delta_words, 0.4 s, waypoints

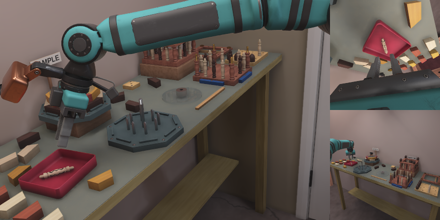R -272 371 725, -39 91 -16, 39 0 -92, 28. Camera 1324, -4 41 91, 100 9 0

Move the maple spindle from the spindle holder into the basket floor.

R right 48 up 46 away 58 cw 2
